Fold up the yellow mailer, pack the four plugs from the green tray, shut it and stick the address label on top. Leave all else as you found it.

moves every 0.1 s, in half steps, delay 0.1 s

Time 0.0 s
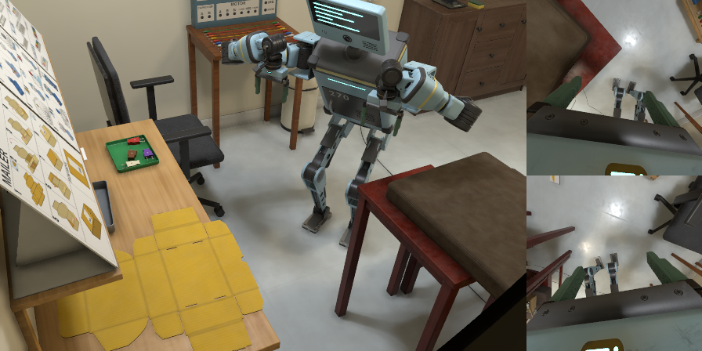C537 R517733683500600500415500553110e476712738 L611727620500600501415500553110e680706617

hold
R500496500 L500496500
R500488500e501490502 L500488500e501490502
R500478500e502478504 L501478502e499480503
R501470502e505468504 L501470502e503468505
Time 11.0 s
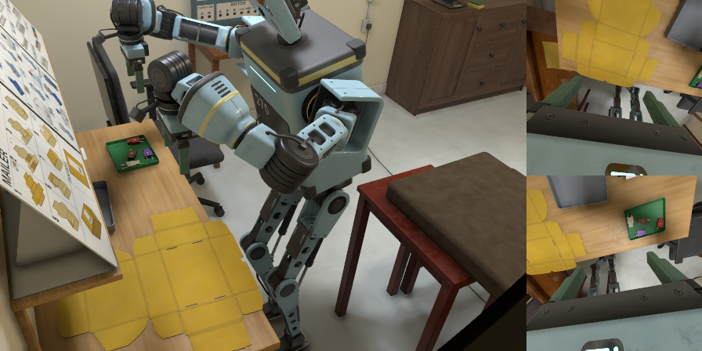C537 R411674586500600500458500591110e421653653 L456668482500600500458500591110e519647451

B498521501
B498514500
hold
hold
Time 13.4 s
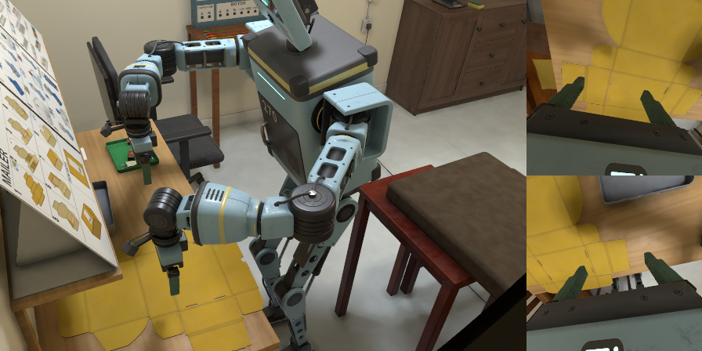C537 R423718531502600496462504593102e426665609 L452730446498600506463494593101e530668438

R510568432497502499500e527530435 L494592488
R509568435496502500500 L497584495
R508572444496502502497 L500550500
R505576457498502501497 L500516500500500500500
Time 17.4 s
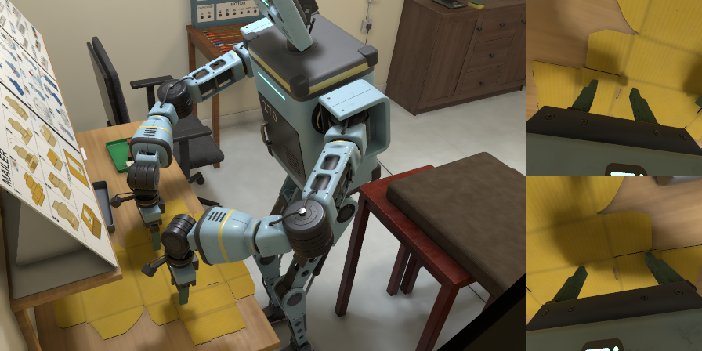C537 R430761512501600497457503590103e440687587 L458758461493600501457496590058e532679439

R542516494503500501503 L577496564494498505477
R521520498 L576496565494498505500e538496490
R506524499 L573498564494500505484e528498493
R500528500e508508494 L568504567495500503500
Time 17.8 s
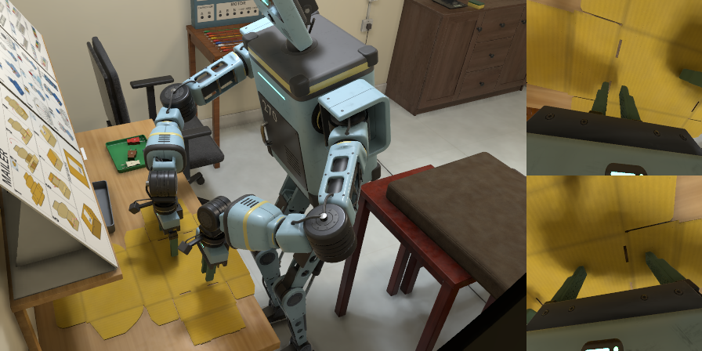C537 R440764511500600500457500590106e442689585 L475756475488599496456498590020e542678436

R500528500 L559510568496500502500
R500532500 L546518569
L539524568500500500491
L534524570
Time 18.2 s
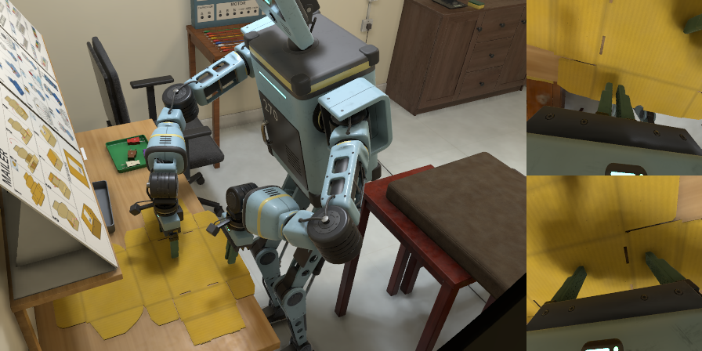C537 R440765511500600500457500590106e443688584 L488758490486599493456500590009e543681437

L529522566
L517514538
L503504510
hold
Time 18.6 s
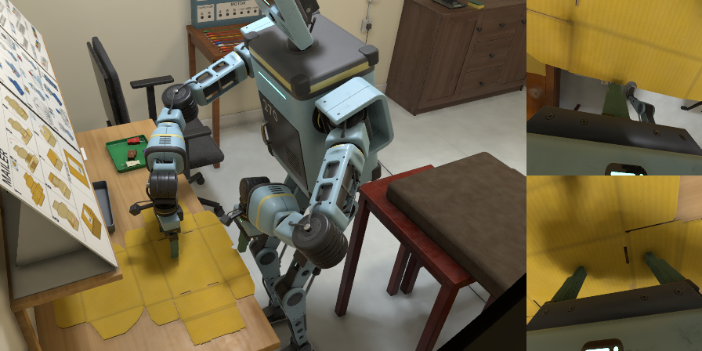C537 R440765511500600500457500590106e443689584 L495762503486599493456500590000e537689441

hold
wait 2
L495500496
L495500494
L495500494
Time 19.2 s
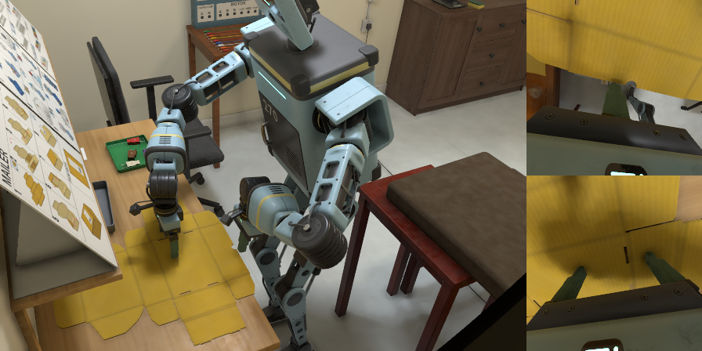C537 R440765511500600500457500590106e443689584 L495762503486599493456500590000e537689441

hold
hold
L498504496
L507520496500504500500
L515538495500506500500
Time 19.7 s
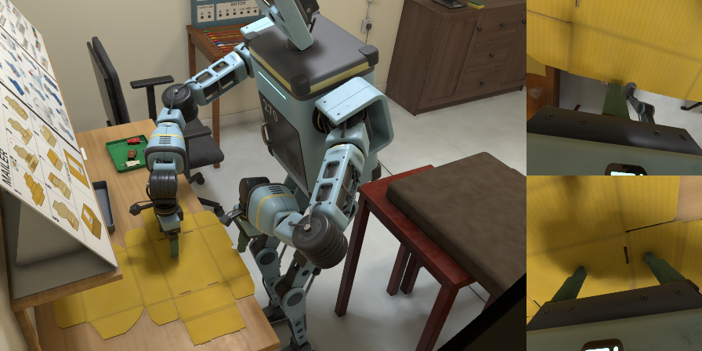C537 R440765511500600500457500590106e443689584 L495763503486599493456500590000e537689440

L504536491
L486524489
L482506491
L485490492
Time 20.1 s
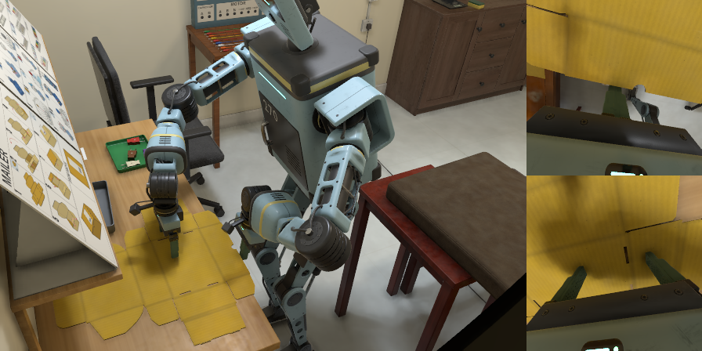C537 R440765511500600500457500590106e443689584 L496769502485599493458500591000e539691441

L484478490
L482472491
L480468492
L475464490498500505500
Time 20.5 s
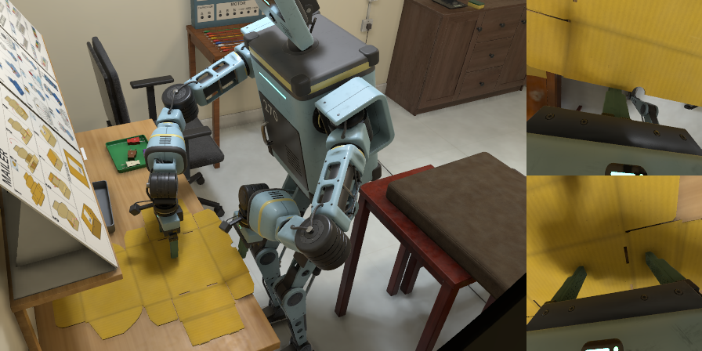C537 R440765511499600500458500591106e443689584 L495766501487599493458501591000e539689440

L469458487
L461456481499500507500
L452462473501500506500
L449470465505500504500
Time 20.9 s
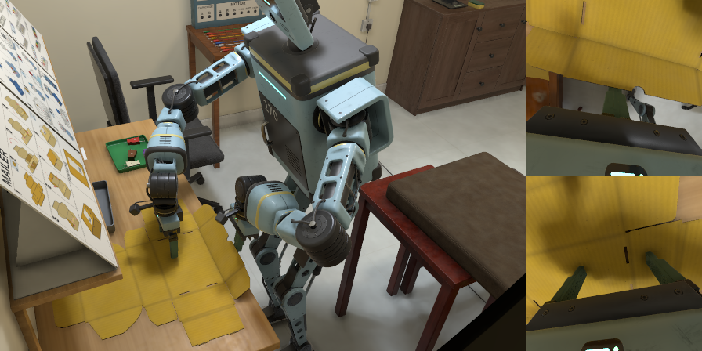C537 R440765510499600500458500591106e443689584 L491757499484598493458500591000e538685439

L450478458510500502500
L452486455517500498500
L456498453519500493500e513476491
L458506452518500491500
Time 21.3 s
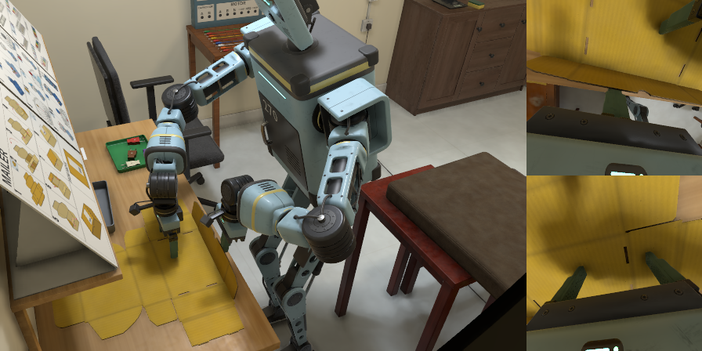C537 R440765510499600500458500591106e443689584 L481752492484599500459493591000e541680437

L459516458515502490500
L462526465510502488500
L468532476504502491500
L474532484503500496500
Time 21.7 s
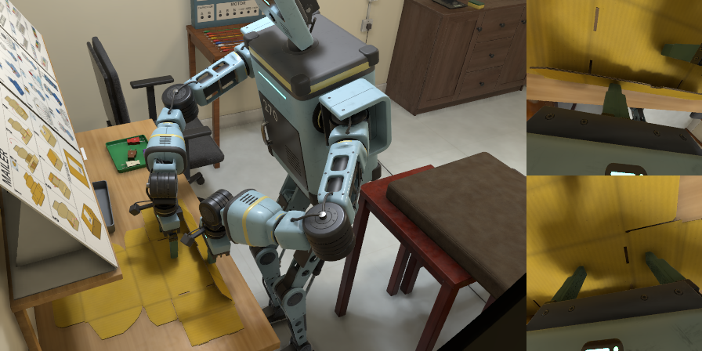C537 R440765510499600500458500591106e443688584 L474755484492599511459487590000e539678437

L480534488502500499500
L482536487500500500514
L488510486497498504508
L495480478496496505508
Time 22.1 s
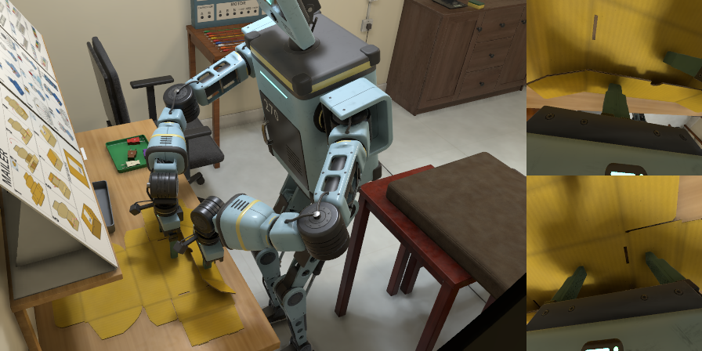C537 R440765510499600499458500591106e443689584 L471758483494599514459485590006e537680438

L495454473496488506500
L494442474496476506513
L489448474499460503500
L480460470501446502512
